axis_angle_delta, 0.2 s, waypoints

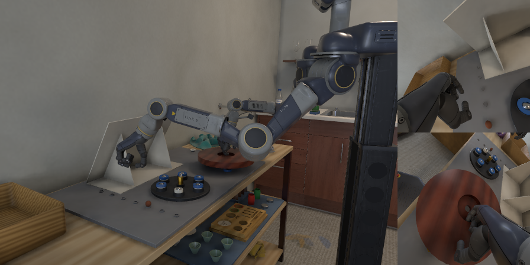R 419 -268 66, -14 -28 -95, 42 85 -32, 31, tips 16 16 107, 16 79 108, 6 43 74, -10 40 66, -22 39 59. L 687 283 138, -2 0 -100, -100 -2 2, 9, tips 18 -30 106, 18 -64 108, 6 -43 74, -10 -41 66, -22 -39 59. Base. Camera 269 1131 455, 22 -96 -20, -97 -22 1

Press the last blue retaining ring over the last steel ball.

right position: -0.3 -1.9 -0.1; rotation: -0.40 0.37 -0.84 0.1; gripper: 3.0; thumb: 0.0 0.1 0.0; index: 0.0 -0.2 0.0; middle: 0.0 0.0 0.0; ring: 0.0 0.0 0.0; little: 0.0 0.0 0.0
left position: 0.0 0.0 0.0; gripper: 0.9; thumb: 0.0 0.0 0.0; index: -0.1 0.1 -0.1; middle: 0.0 0.0 0.0; ring: 0.0 0.0 0.0; little: 0.0 0.0 0.0
base: 0.0 0.0 0.0
